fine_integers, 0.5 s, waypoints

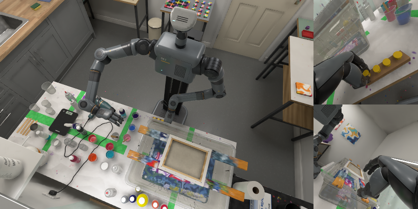R 539 -203 365, 0 63 -77, 1 77 63, 55, tips 17 11 124, 27 82 125, 6 83 125, -16 82 121. L 293 58 36, 0 0 -100, -99 -14 0, 3, tips 16 -35 123, 25 -59 125, 6 -49 122, -13 -41 58. Base. Camera 804 178 1365, -42 -18 -89, -41 91 1
53886,-20285,36544,153,29585,10551,5472,1655,1111,12373,2675,8205,12505,560,8261,12486,-1572,8197,12115,29293,5831,3552,23721,-20559,-69,276,1567,-3500,12269,2459,-5905,12455,560,-4947,12211,-1337,-4120,5821,0,0,0

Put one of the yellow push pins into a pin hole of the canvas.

53889,-20291,36544,153,29585,10551,5470,1652,1059,12365,2641,8194,12504,560,8275,12478,-1573,8198,12115,29302,5823,5843,23696,-20714,-90,0,2039,-5657,11445,2361,-4128,11762,560,-4520,12046,-1325,-4132,5804,0,0,2
